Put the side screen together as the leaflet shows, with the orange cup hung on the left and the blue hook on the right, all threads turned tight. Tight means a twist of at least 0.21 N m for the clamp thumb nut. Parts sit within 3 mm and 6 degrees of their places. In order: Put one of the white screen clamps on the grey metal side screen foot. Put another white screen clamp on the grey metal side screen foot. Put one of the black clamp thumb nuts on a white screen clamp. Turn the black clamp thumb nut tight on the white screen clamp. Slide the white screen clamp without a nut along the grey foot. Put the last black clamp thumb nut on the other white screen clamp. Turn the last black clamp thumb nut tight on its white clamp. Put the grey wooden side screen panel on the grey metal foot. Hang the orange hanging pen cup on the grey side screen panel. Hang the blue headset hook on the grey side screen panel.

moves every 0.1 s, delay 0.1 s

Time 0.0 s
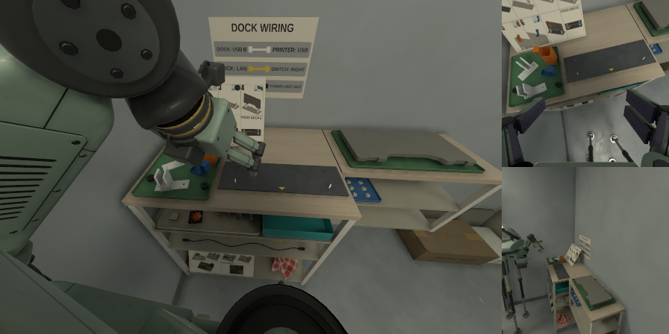C543 R491554311511583554595507470120e423566256 E523542

hold
R500497500
R500491500e500491500
R500484500e500484500
R500483500e499483500
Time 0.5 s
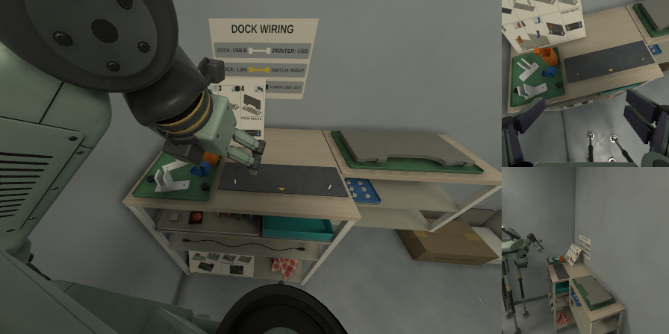C543 R491553311511583554595507470120e423565256 E523542

R500489500e500488500
R500496500
hold
hold
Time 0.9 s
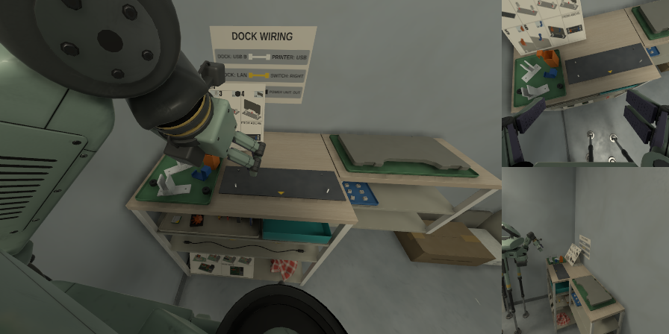C543 R491553311511583554595507470120e423566256 E523542

hold
R504490504502505494460e500501497
R509479509503510488460e499502495
R513467514505515482460e499502494
R516460517506518478460e499510509
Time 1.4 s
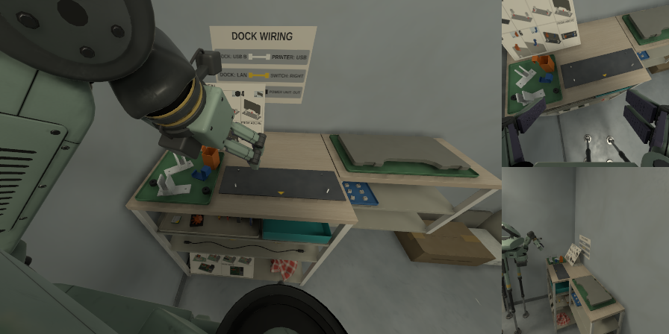C542 R493548314525580554592497461114e423566255 E523542

R517455519507520474460
R515454520508521473465
R511453520507521472500
R507454520507521472500
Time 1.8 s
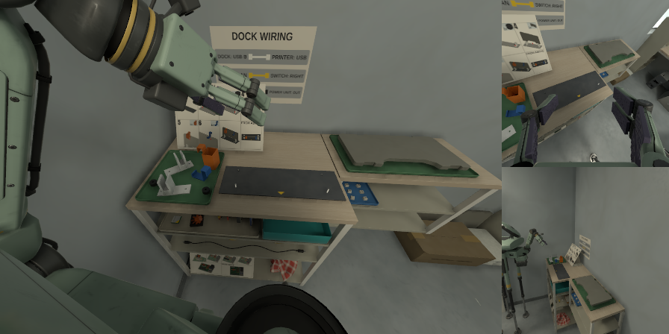C543 R500529321566558548571472435080e424574269 E523542

R503457520506521472500
R500458520506521472500
R498460520505522472500
R497464521505522472500
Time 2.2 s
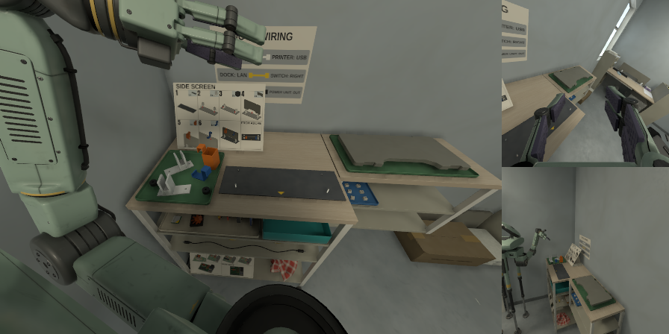C543 R501511329594524526534457416067e432583288 E523542

R496467522505522472500
R495471521505522474500
R495474519505523474500
R497477518505523473500
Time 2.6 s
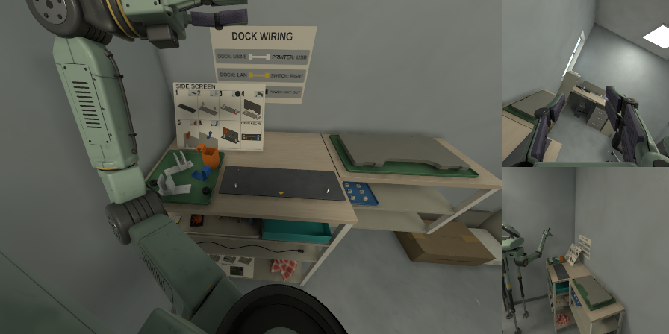C542 R498497338599485494488459410067e446590307 E523542

R498481516506523474500
R498483514507523474500
R499486511507523474500
R500489508507523474500
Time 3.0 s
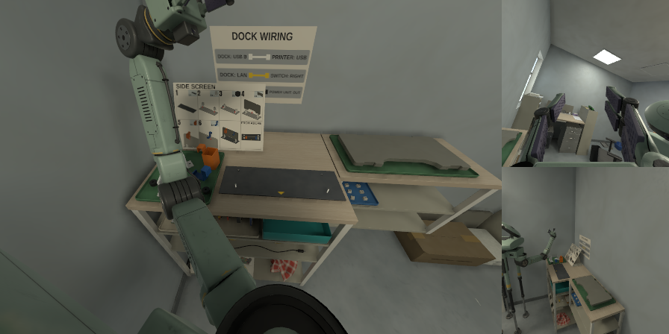C542 R497489344579453461447479418067e466594322 E523542

R499491505507523474500
R499493504507523474500
R497496502507523474500
R496498501506523473500
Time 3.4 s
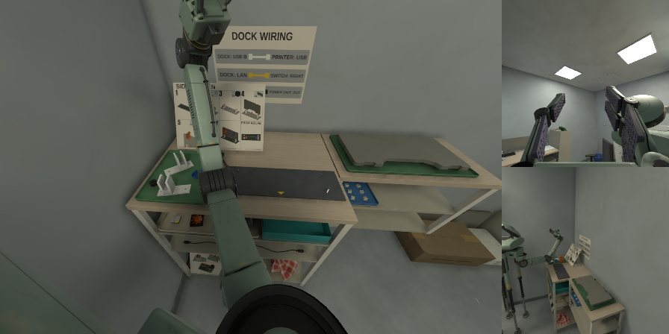C543 R496485347535435433419515443067e489595331 E523542

R495501501505522473500
R493504501505523473500
R491508501504523474500
R490510502503524474500
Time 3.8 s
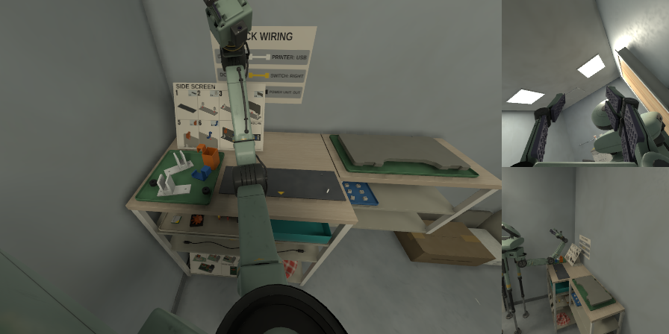C543 R494486347493434425417546468067e511594334 E523542

R489514505503524473500e560496495
R488517507502524474500
R487520510502525475500
R486523512502526475500
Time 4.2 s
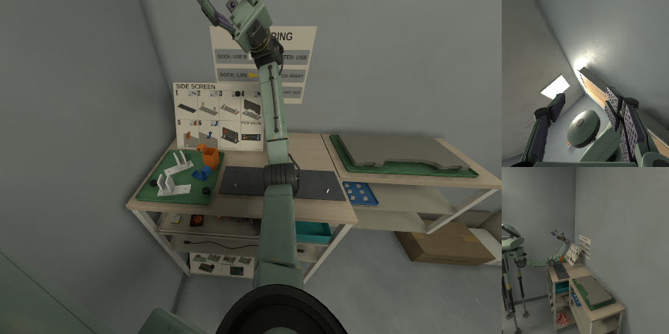C542 R489493350446448434433574496067e533593331 E523542

R487527515503526476500
R488530517503527476500
R488534520504527476500
R490536521505527477500
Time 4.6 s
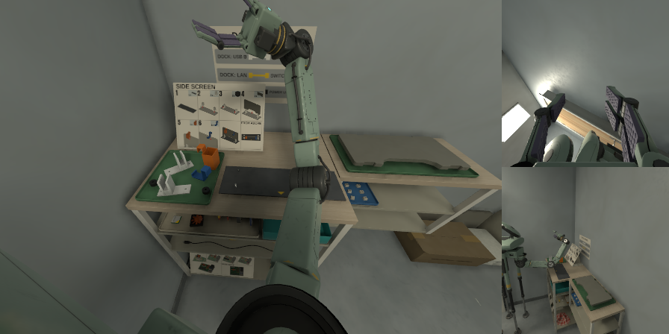C543 R483504357412474460465592518067e551590325 E523542

R492540524507527477500
R495541526508526477500
R498544527510525477500
R500547528511524476500
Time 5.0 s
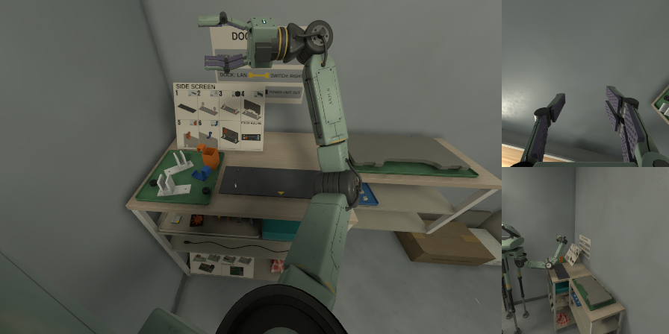C543 R480520368400507496505594533067e565586316 E523542

R504548528512523475500e523489483
R508549528513521474500
R512549527514519474500
R516550526514517473500
